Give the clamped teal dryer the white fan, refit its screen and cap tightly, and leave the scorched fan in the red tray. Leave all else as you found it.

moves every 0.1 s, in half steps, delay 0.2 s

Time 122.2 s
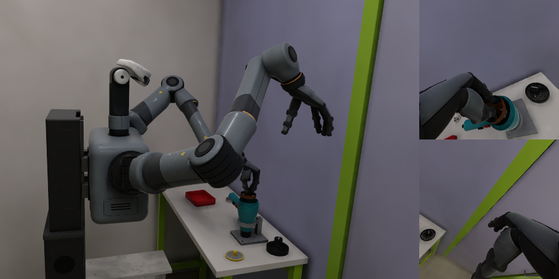C512 R570548513499600499595501530096t517487622i529606623m506607625r482607621e507554445 L544627599500600500418500443006t517463623i524442625m506438624r487459558e463535640

hold
L494496511
L488490524
L479490540500498500500e467494521
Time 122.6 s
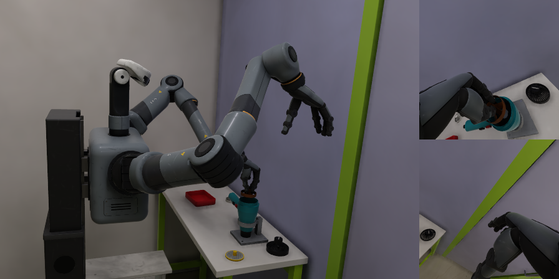C512 R570548513499600499595501530096t517487622i529606623m506607625r482607621e507554445 L545625600500600500418500443006t517463623i524442625m506438624r487458557e462535640

L472494554500494500500e459496527
L465496565500488500500e449514541
L459498578501484502500e440530551
L455502588501480502500e434540556
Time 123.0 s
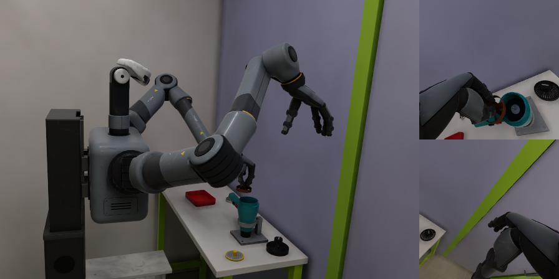C512 R570548513499600499595501530096t517487622i529606623m506607625r482607621e506554445 L540623609501600500420500441006t517463623i524442625m506438624r487458557e455535645

L451504594500478500500e428542552
L450506597500478500500e424538542
L450510597501478502500e426540535
L451514594501478502500e428544530
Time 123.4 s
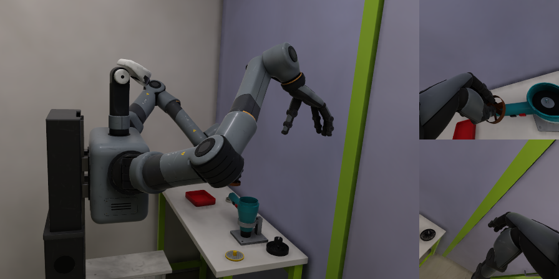C512 R570548513499600499595501530096t517487622i529606623m506607625r482607621e507554445 L530624628501600500429500429006t517463623i524442625m506438624r487458557e441542656

L451516594500478500500e429538521
L451518594500478500500e432534513
L451520594503478501500
L451524594503478501500
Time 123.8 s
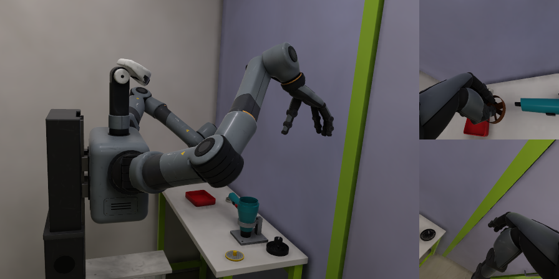C512 R570548513499600499595501530096t517487622i529606623m506607625r482607621e506554445 L521626646500600499440500420006t517463623i524442625m506438624r487458557e425551663

L454526591500478500500
L454534591500478500500
L455540588500478500500
L458546581500480500500
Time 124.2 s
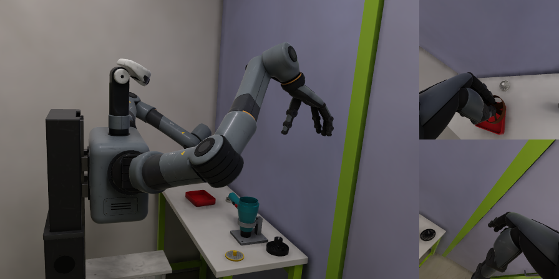C512 R570548513499600499595501530096t517487622i529606623m506607625r482607621e506554445 L509632669500600500456500410006t517463623i524442625m506438624r487458557e412557664

L465552569502482499500
L472556556502484499500
L479556540500488500500
L486554525500492500500
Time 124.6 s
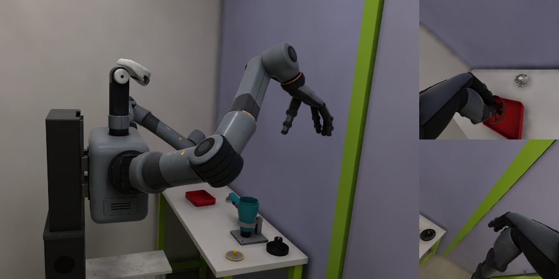C512 R569548513499600499595501530096t517487622i529606623m506607625r482607621e506554445 L501643686500600500470500405006t517463623i524442625m506438624r487458557e408560664

L494548513
L498540505
L499530503e510512505
L500516500t502490497m500506497r500499500e503512503
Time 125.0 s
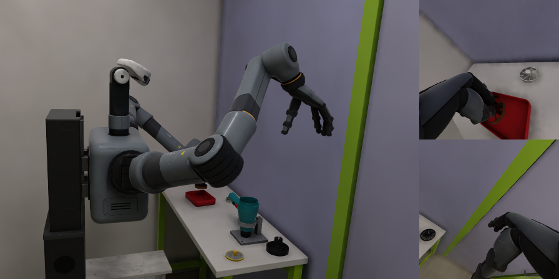C512 R570548513499600499595501530096t517487622i529606623m506607625r482607621e506554445 L498654691500600500474500403006t517463623i524442625m506438624r487458557e411561665

hold
hold
hold
hold
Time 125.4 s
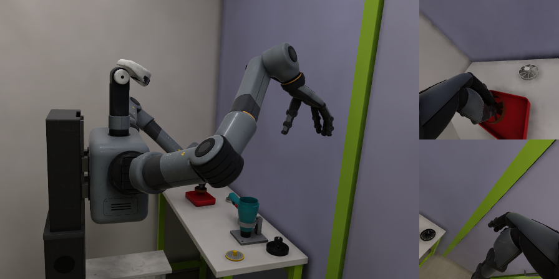C512 R570548513499600499595501530096t517487622i529606623m506607625r482607621e507555445 L498657691500600500474500403006t517464623i524442625m506439623r486457557e412563665

L500514500
L500528500
L501538502
L503542501
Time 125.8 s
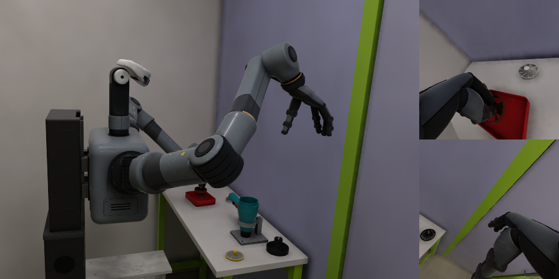C512 R570548513499600499595501530096t517487622i529606623m506607625r482607621e507555445 L498658691500600500474500403006t517464623i524442625m506439623r486457557e413563666

L502540499
L502534499502500499500
L500524500
L500516500t501492498i500505499m500503499
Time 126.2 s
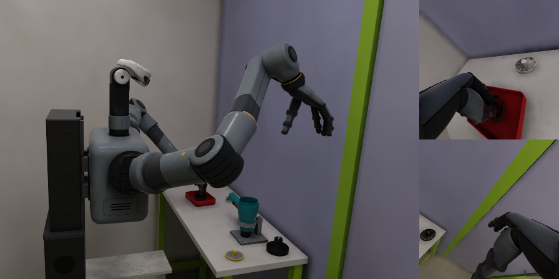C512 R570548513499600499595501530096t517487622i529606623m506607625r482607621e507555445 L499668691500600500474500403006t517464623i524442625m506439623r486457557e418565667

Lt500497499i500502499m500501499
L500498500t500501500i500499500m500499500
Lt500501500i500498500m500499500
Lt500501500i500498500m500498500
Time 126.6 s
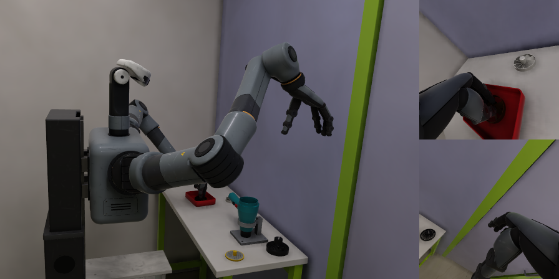C512 R569548513499600499595501530096t517487622i529606623m506607625r482607621e507555445 L499670691500600500474500403008t517465623i524442625m506438623r486457557e420566667

Lt500502500i500498500m500498500
Li500498500m500498500
Lt500502500i500498500
Lt500502500i500497500r500502504
Lt500502500m500501501r500503506
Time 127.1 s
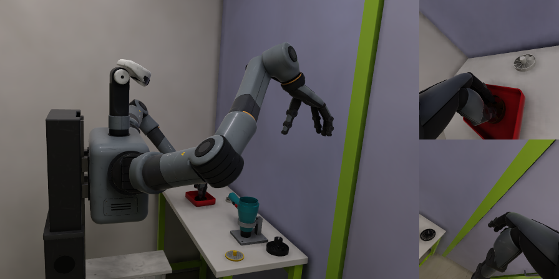C512 R570548513499600499595501530096t517487622i529606623m506607625r482607621e507555445 L499670691500600500474500403013t517467624i525439625m506435624r486457557e420566667

Lm500502501r500502507
L500498500r500501505
L500486500m500501500r500500504
L500472500
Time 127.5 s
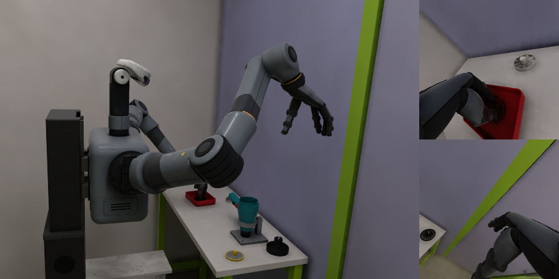C512 R570548513499600499595501530096t517487622i529606623m506607625r482607621e507555445 L499670691500600500474500403016t517469624i525436625m506436625r487460564e420566667

L502458499
L508450499
L532446505
L557448508t500503500i500498499m500497500
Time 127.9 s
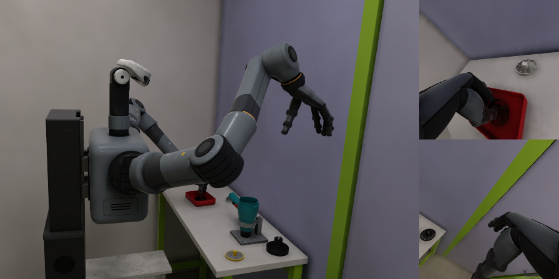C512 R570548513499600499595501530096t517487622i529606623m506607625r482607621e507555445 L499665691500600500474500403016t517469623i525436625m506437625r487460566e417565667

L582458511t500507500i501494499m500493500
L593472513e577494500
L595484513
L590492512500500500500t500502500
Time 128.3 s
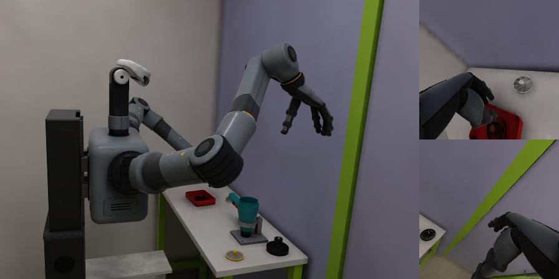C512 R569548513499600499595501530096t517487622i529606623m506607625r482607621e507555445 L513653693500600500474500403024t517474624i525433624m506432625r487460567e422563667

L577502511
L566510511
L550522508
L534530506
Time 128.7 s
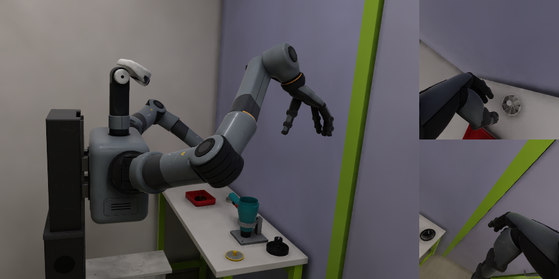C512 R570548513499600499595501530096t517487622i529606623m506607625r482607621e507554445 L531653696500600500474500403029t517476623i526430624m506430625r487460567e440564665

L516532502
L504526500
L498514501
hold
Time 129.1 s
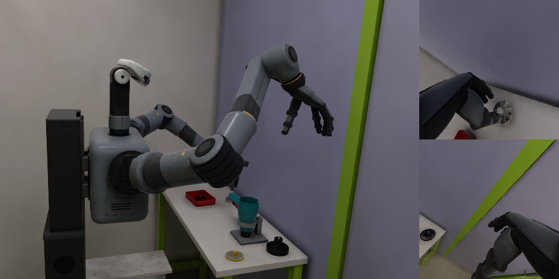C512 R570548513499600499595501530096t517487622i529606623m506607625r482607621e507554445 L538659697500600500474500403030t517476623i526430624m506430625r487460567e449569663

L500500500
hold
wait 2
L500510500t500499500i500499500e507498497
L499522503t500495499i500501500m500502499r500500499
